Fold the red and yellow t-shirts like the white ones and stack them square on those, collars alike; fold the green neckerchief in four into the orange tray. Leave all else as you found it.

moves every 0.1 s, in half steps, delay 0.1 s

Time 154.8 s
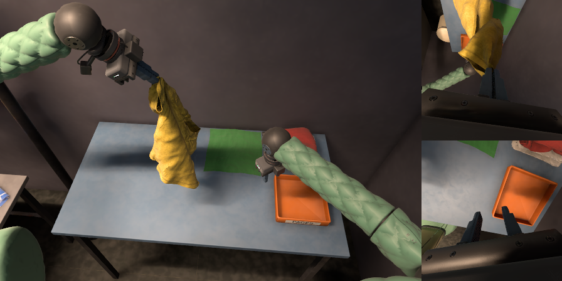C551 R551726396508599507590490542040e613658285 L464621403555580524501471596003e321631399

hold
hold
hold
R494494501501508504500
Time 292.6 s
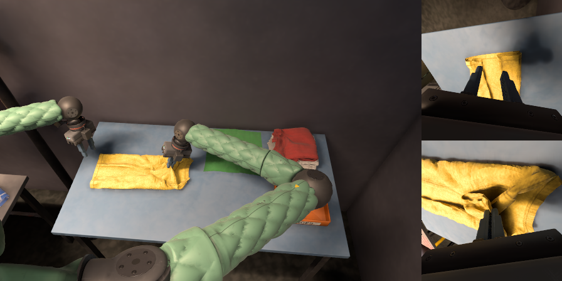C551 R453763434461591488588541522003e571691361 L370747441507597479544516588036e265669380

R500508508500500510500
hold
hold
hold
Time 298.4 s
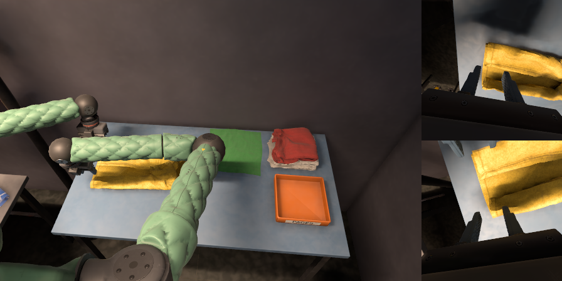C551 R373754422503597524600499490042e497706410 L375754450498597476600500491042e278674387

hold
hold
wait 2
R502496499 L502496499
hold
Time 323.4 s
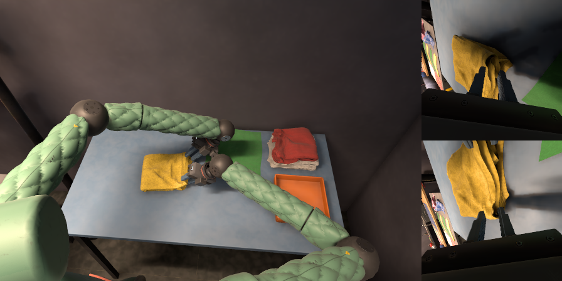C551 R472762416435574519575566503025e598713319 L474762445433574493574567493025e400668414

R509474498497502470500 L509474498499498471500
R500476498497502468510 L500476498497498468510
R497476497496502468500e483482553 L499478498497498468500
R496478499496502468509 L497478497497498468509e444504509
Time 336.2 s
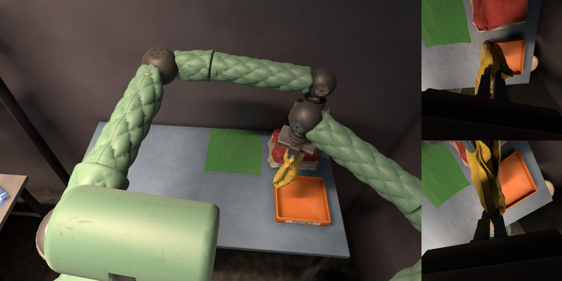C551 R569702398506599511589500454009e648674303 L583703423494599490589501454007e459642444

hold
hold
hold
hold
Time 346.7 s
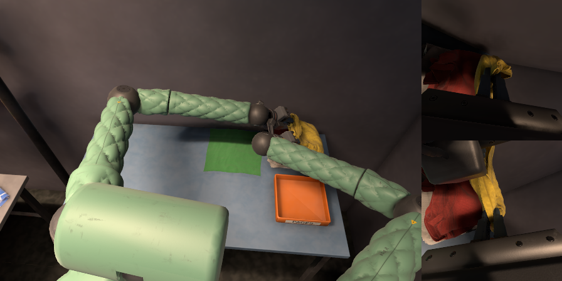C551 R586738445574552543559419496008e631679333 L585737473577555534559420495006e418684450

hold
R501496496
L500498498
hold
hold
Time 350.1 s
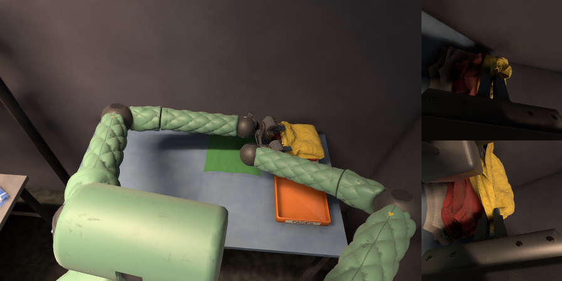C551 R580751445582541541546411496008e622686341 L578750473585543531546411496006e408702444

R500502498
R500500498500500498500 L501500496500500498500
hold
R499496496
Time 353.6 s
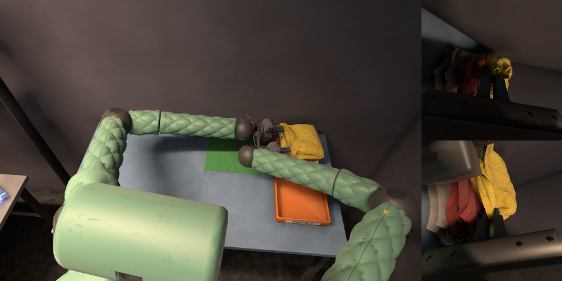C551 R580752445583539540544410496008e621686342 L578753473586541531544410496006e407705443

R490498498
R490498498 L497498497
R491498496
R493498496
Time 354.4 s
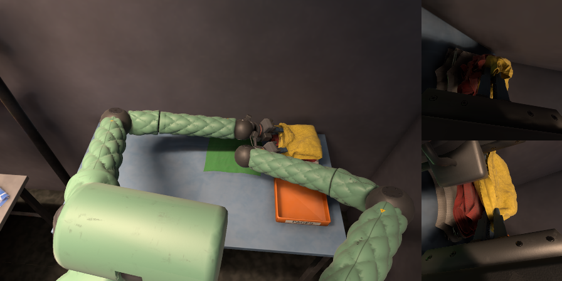C551 R577753445583539540544410496008e619687344 L577753473586541531544410496006e407705443

hold
R499494498500500500510 L500494498500500500507
R501492496500500500512 L500492498500500500513
R501490496 L502490499
R501490496500500500512 L503490497500500500506
R500490498 L501490496
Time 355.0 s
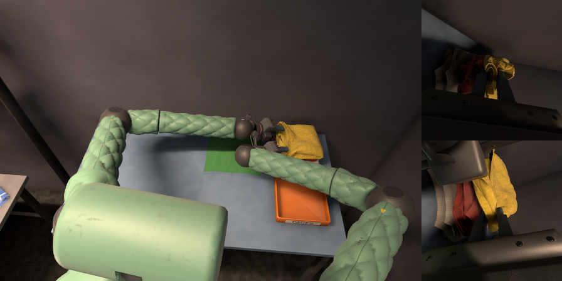C551 R577752445583539540544410496020e620686344 L577752473586541530544410496019e407704443

R500492498 L501490496
R500492498
L499494498
L499496498
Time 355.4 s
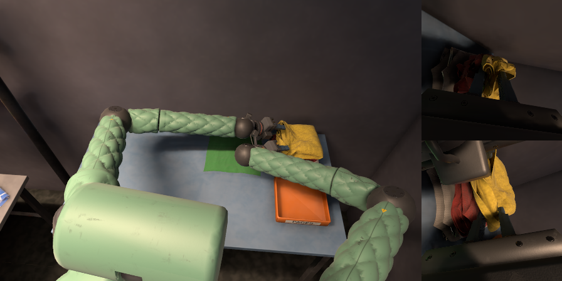C551 R577751445583539540544410497026e620686344 L578750473586541530544410496025e407703443

R500496498500500500503 L500496498500500500503
L501498496
hold
R499496496500500500497 L501498496500500500497
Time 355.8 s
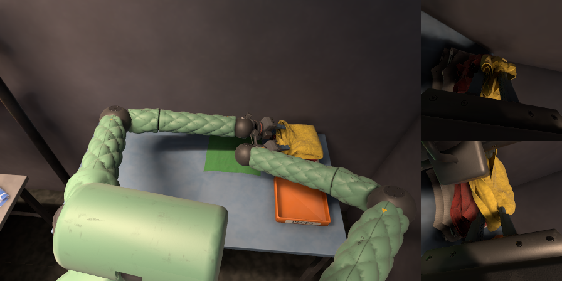C551 R577750445583539540544410497029e620686344 L578750473586541530544410496028e407703443

hold
hold
R500498498
L499496498
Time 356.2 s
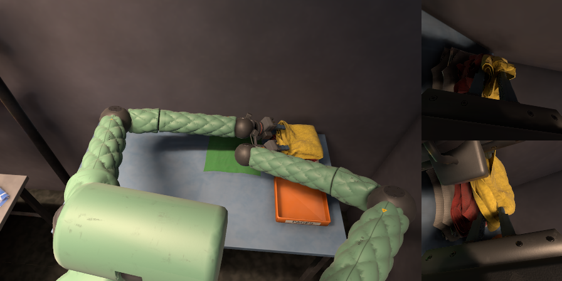C551 R577750445583539540544410497026e620685344 L578750473586541530544410497025e407703443

hold
hold
R500496498502500500503 L501498496500500500503
hold
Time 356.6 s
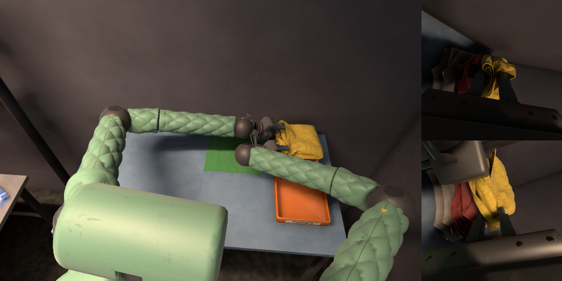C551 R577750445583539540544410497026e620686344 L577750473586541530544410497025e406703443

R501496496500500500500
R501496496500500500497 L500496498502500500497
hold
L501496496500500500496
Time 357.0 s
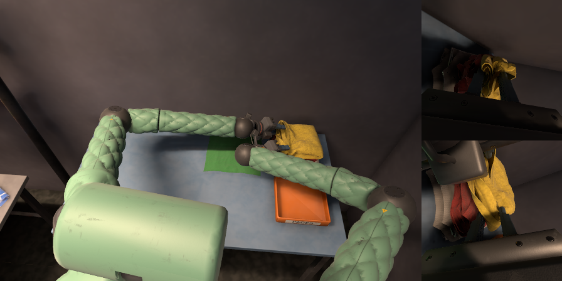C551 R577750445583539540544410496026e620686343 L578750473586541530544410496028e407703443

L501496496500500500509
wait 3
R500498498500500500503
hold
hold
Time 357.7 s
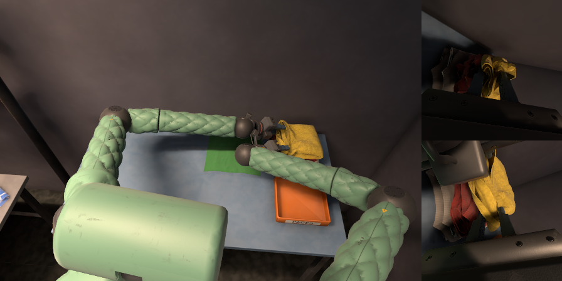C551 R577750445583539540544410496028e620686343 L578750473586541530544410496027e407703443

R499496498500500500497
hold
hold
hold
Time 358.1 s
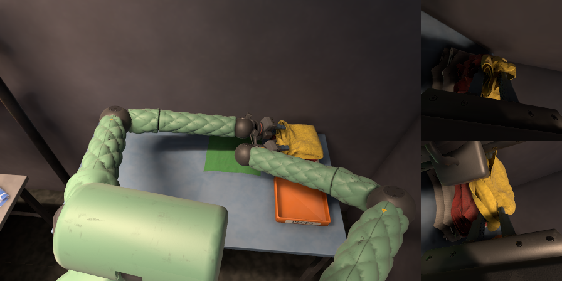C551 R577750445583539540544410497026e620686344 L578750473586541530544410496027e407703443

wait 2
R494494492 L491494494
R484492488500500500503 L482492489
R475490486 L474490487
R471488485e484502515 L471486485
R469486482500500500497 L468484486
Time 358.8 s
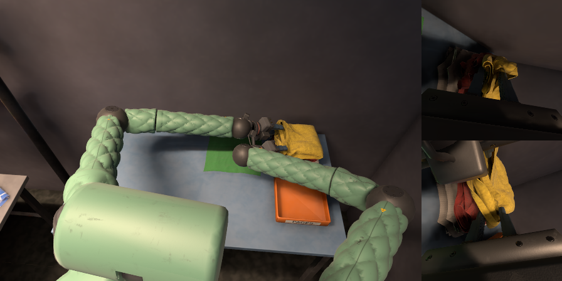C551 R574749443583539540544410497029e619686344 L574749472586541530544410496027e403703443

R469484482 L468484486
R469486482 L470486487
R471486483 L470486487
R479488486 L478488488
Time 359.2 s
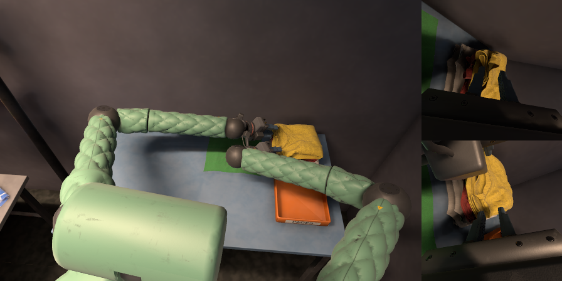C551 R568747441583539540544410497026e617685346 L568747470586541530544410496027e396701442

R483490492 L483488492
R484486496501502506500 L483488496498500508500
R484480500499502512503 L474486496496500516500
R481472502498504518500e498502501 L464480495494498523500
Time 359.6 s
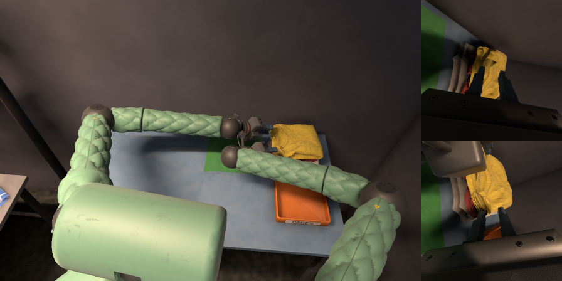C551 R562745439582541539546411497026e616686347 L562745468585543530546411497027e392698442

R479470503496504524500e498504501 L451480496493496529503
R480470505495504528500 L446480495493498529500
R486474505495506530500 L444482494493498529500
R492478506495506530500 L444484494492496531500
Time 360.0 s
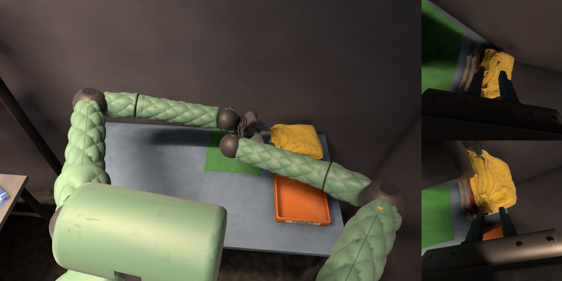C551 R558739440575555536560420497029e617686346 L553741468575559530562421502030e388680445

R499480506493506529500 L442486492490494531500e495440505
R501482504493506529503e504510493 L443488490489494526500
R501484504493506529504e508498492 L443488490490492524500
R501484504491506529500e506500493 L442488492488488524503
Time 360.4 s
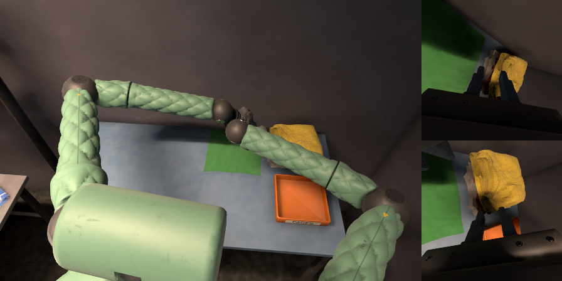C551 R557736442563572529576435498029e619689344 L540739467560575528576436509030e384668445

R503488503491506529500e504512493 L443490490486486521500
R503490503491506529500 L445490490489484520500
R503490505491506529500 L447492491489484520500
R505490505489508528500e500500500 L447492491489484520500
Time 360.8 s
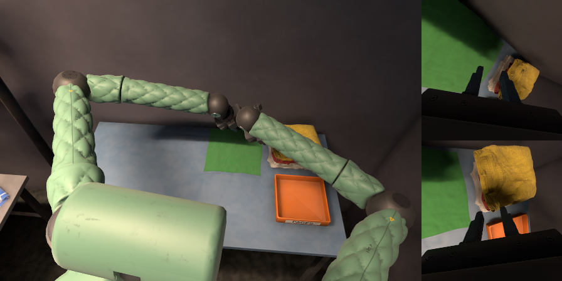C551 R557733443546586521588453498033e621690341 L528737466544586526584450522033e380662444

R505490503489508526503e503480503 L445492490489482518500
R504490501493504521500e504486501 L459492492493486513500
R504492501494502515500 L473494493496492509503
R502496499498502508500 L487496495499496506500
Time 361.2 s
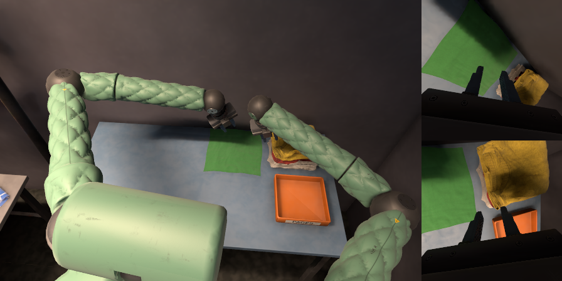C551 R558732444530594513595470496036e622688340 L517736464531592524586462536033e376659442

hold
hold
hold
hold
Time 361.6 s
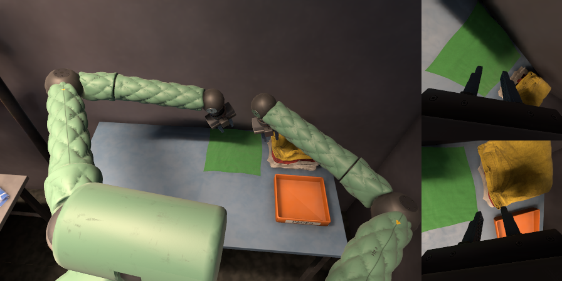C551 R559732445527596511596473496036e623688340 L515736464528593523586465537036e376659442

hold
R503498497 L505496497
R509498496500502500500 L511496499500502500500 B499500502
R518498494 L519496498 B497499505
R525496492500502500500 L526496496500502500500 B496499508
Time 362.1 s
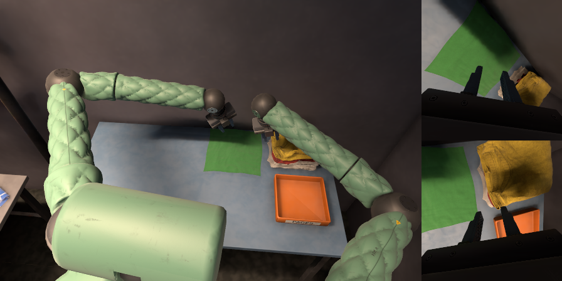C551 R559732445527596511596473496036e623688340 L516736464528593523586465537036e376659442

R531494489500504500500 L536496496500504500500 B495500511
R540496489500506500500 L544496498500506500500 B494500514
R546498491500508500500 L550498498500506500500 B493499516
R550496488500508500500 L556498499500508500500 B492499517
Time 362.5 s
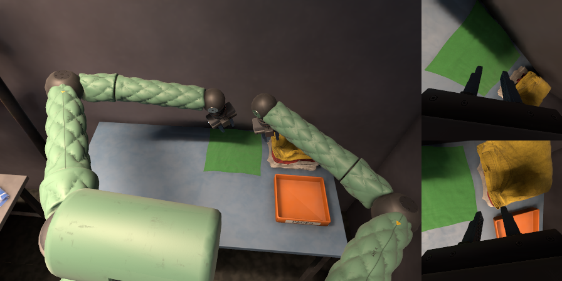C551 R559732444527596511596473496036e623689339 L516736464528593523586465538036e377659440

R557496487500508500500 L563498497500508500500 B492499519
R561496486500508500500e522496477 L566496498500508500500e573502522 B491499521
R563496485500508500500 L568496498500508500500e575500523 B490499521
R568496484500508500500 L573494497502510499500e575506523 B489499522
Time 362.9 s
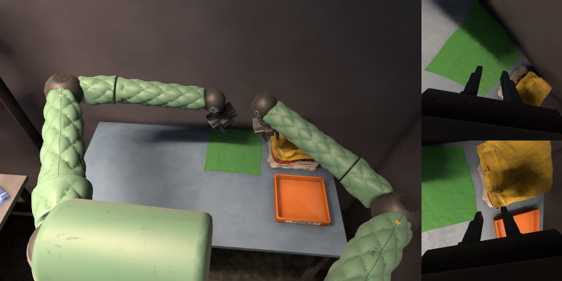C551 R560732445527596511596473496036e623688339 L516736464528593522586465538036e377659436

R568496484500510500500 L573496497502510499500e577512523 B490499523
R565496485500510500500 L575496498500510500500e579510522 B490499524
R567498486500510500500 L574496500500510500500e584510521 B489499523
R565498485500508498500 L572496499500508500500e578508519 B489499522
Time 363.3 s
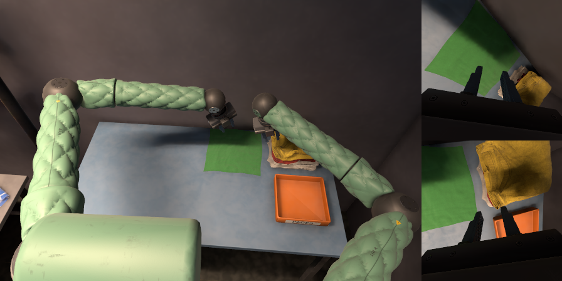C551 R559732445527596511596473496036e622687339 L516736464528593523586465537036e378659430

R563496485502508499500 L571496497500508500500e576508519 B490499522
R559496486502508500500 L566496498500508500500 B491499521
R557498487500508500500 L560496498500508500500 B492499519
R550498488500508500500 L554496499502506499500 B492499517
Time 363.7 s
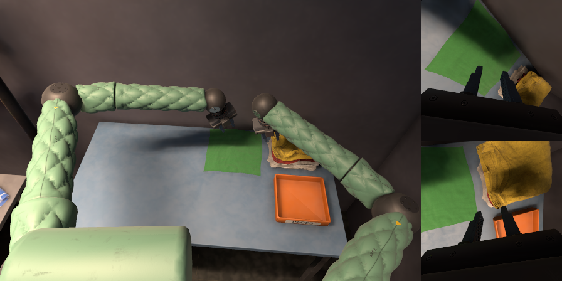C551 R559732444527596511596473496036e622686338 L516736464528593522586465537036e379659424

R544498490500506500500 L548498499502506499500 B493499516
R535496490500504500500 L539498499500506500500 B494499513
R529494493500504500500 L532496497500504500500 B495499510
R522498493500504500500 L523496497500502500500 B496500508
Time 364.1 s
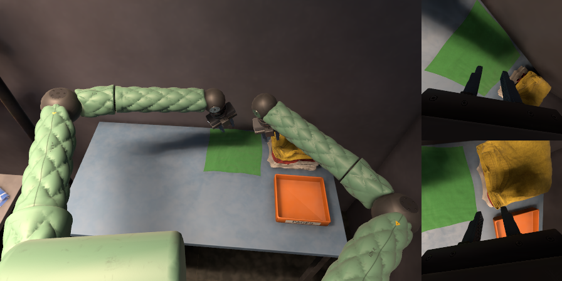C551 R560732444527596511596473496036e622687338 L516736464528593523586465537036e380661420

R514498495 L515496498 B498500505
hold
hold
hold
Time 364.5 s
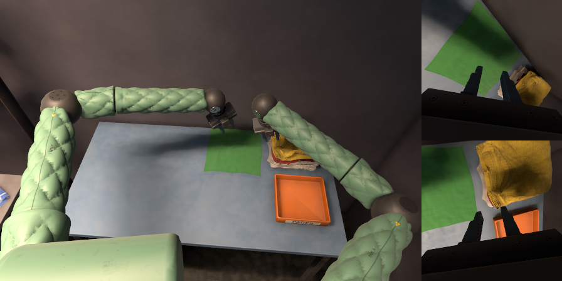C551 R559732444527596511596473496036e622687338 L516736464528593523586465538036e380661418

hold
hold
R496496493498492501500 L492498490498496500500
R491498487496482501497 L487502485496490501497
R486502482494472501500 L482504479493484502500
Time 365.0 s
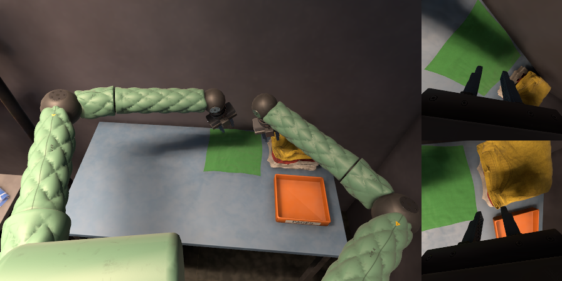C551 R559732444526596511596474498036e622687338 L515736463528593523585465539036e379661418

R482504479491466502500 L478506474491482502500
R482504479489466503500 L478508472491480502500
R484506482489464503500 L479510470491478502500
R485510484491464502500 L478510472491478502500
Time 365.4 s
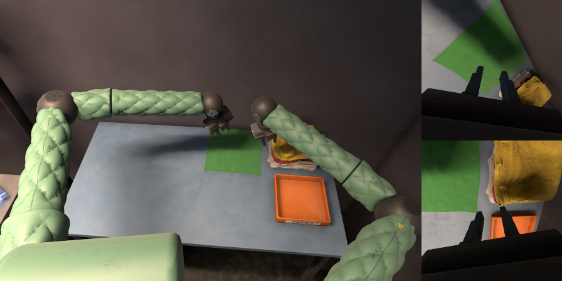C551 R556733440523597511594475522033e623686336 L511738459524595521580469552033e377662417

R486512482491464502497 L478512474491478504497
R486512482491464504500e500502500 L480512474491478504500e506506499
R488512483493464504500 L480512474491478502500
R489512485493464502500 L480512472493476502500
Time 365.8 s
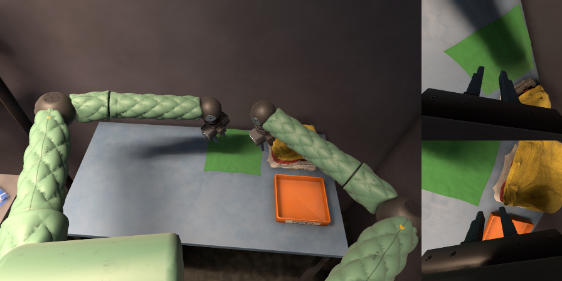C551 R553736437518598509585480548030e625686335 L507741453519597518571474566030e375662417

R489512487493464502500 L480514472493476504500
R489516487493464504500 L481514475491476504500
R493518488493464504500 L483516475491476502500
R492520490495464503500 L484516473493476502500
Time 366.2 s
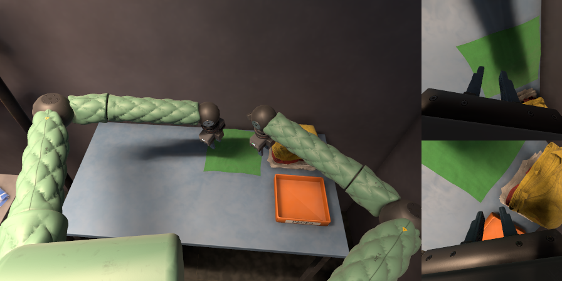C551 R551740434513599509569485571030e626687333 L502744448513598515558480579030e373664416

R492522490495464503500 L483516475493476504497
R493524488495464503500 L481518475493474504497
R492524490495464505500 L483520475493474502500e506512501
R492528490495464505500e495508503 L483520477493474504500
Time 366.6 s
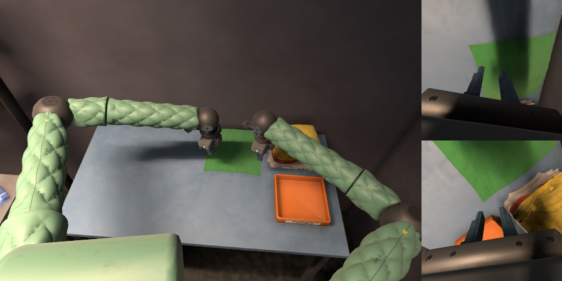C551 R549745432508599507547490587030e627689332 L499749443509599512542486590027e372666416

R494532490495464503500 L485522478493472504500
R494540490497466503500 L485532476493472504500
R493556488499470504500 L485546476495474505500
R496564491499478504500 L488554481497478503500
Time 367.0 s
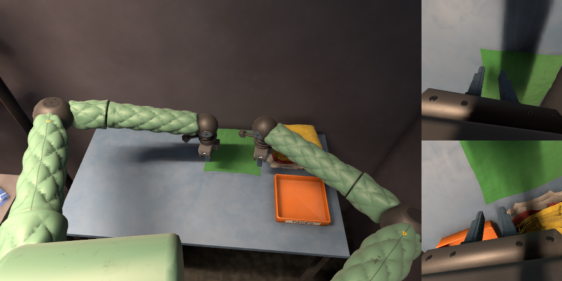C551 R548753430504600505523494597030e627691330 L496755438504600508523492597027e372668416

R498566493499484504500 L492560484497482503500
R498552493500492502500 L496546491498490501500
R499534496502496500500 L499532494
R499514498 L499512498500498500500
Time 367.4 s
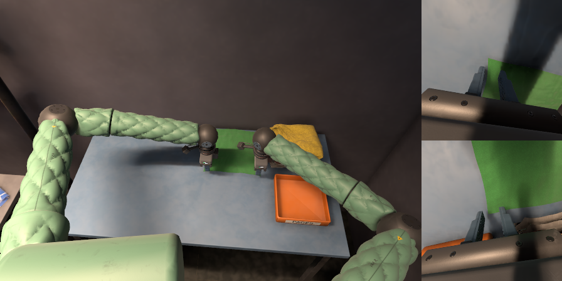C551 R547767429501600505510495599030e626697329 L494767435500600505510495599027e373675416

R499502498 L499502498
hold
hold
hold
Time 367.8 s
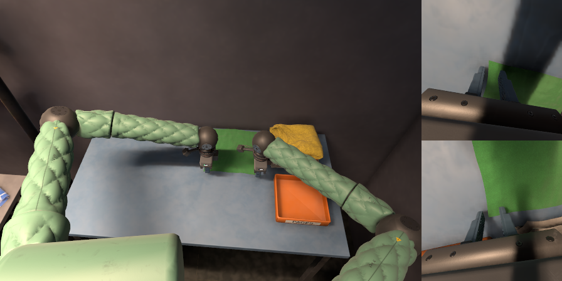C551 R547769429501600506510494599030e626698328 L494769435500600505509495599027e374676415

hold
R498496500 L499496498
R496496499 L496496499
L496496499
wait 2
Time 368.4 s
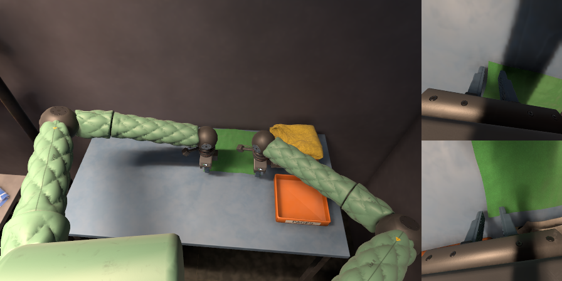C551 R547769429501600506510494599030e626698328 L493769435500600505510495599027e373676415

R500500498 L500500498
R500504500 L500502498
R500506500 L498506500
R498506500 L498508500
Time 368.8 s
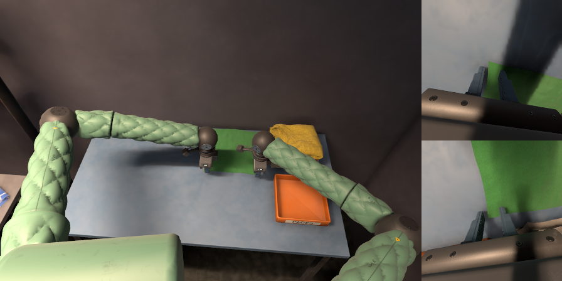C551 R547770429501600506510494599030e626699328 L494770435500600505510495599027e373677415

R498506500 L500508500
R500506500 L500506498
R500508500 L499506498
R499508498 L498506500
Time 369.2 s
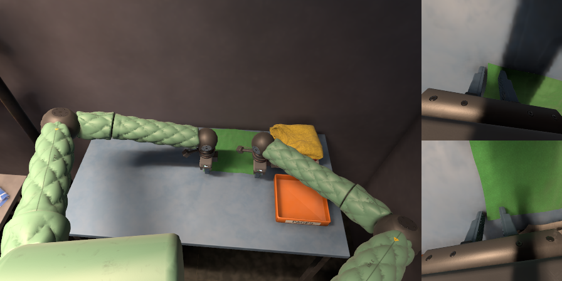C551 R547772430501600506510494599030e625700329 L493772435500600505510495599027e374678415

R499504498 L500504500
R500500500 L500502498
hold
hold
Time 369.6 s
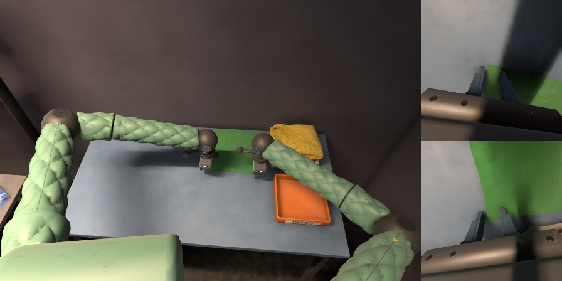C551 R547773430501600505510495599030e625700329 L493773435500600505510495599027e374679415

R499502498500500500492 L499502498500500500495
R499500496500500500487 L499500496500500500490
R499500494 L499500494
R499500496500500500493 L499500494500500500492
R499500494
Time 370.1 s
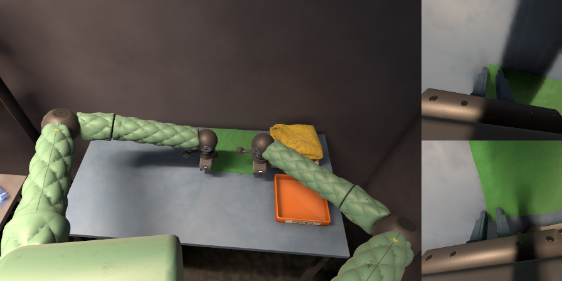C551 R547773429501600505510495599017e625701328 L493773435500600505510495599017e374679415

R499500494500500500494 L498500493500500500495
R500500492500500500495e497500503 L498500493500500500495
R500506492 L498500493
hold
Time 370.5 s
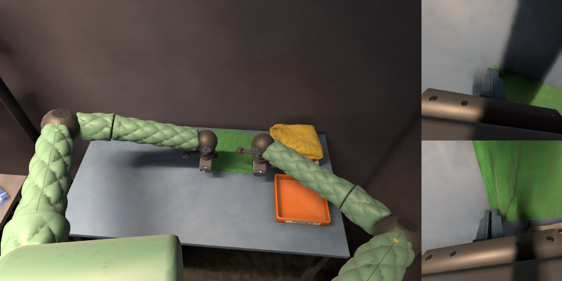C551 R547773428500600505509495599003e626700328 L493773434501600505510495599000e374679415

hold
R501500496500500500495
hold
R500500498
